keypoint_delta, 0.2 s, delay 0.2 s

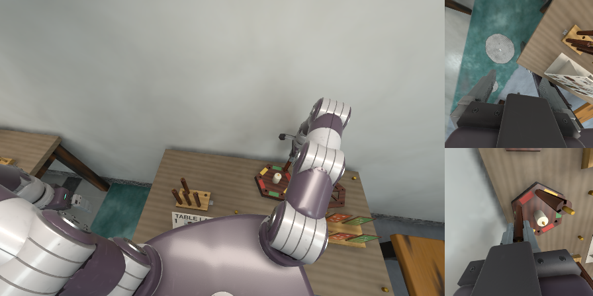R 360 834 508, 0 100 1, -22 1 -98, 21. L -480 615 172, 1 100 -1, 98 -1 21, 94. Base. Camera 1021, 0 83 56, 100 0 0

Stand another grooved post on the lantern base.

R500514500496500480505500521 L500500500 B500500500
